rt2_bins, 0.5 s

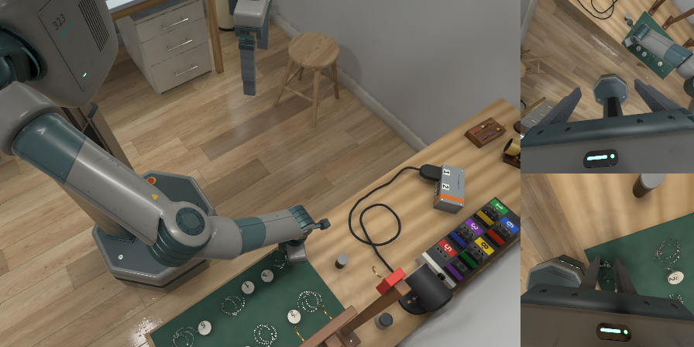R 660 -218 743, -1 0 -100, 31 -95 0, 32. L 522 -24 1320, 0 0 -100, 0 -100 0, 128. Camera 642 -597 1849, -10 51 -86, 98 19 -1

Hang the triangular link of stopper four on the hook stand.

0 128 128 124 128 128 128 191 128 128 128 128 128 128 0
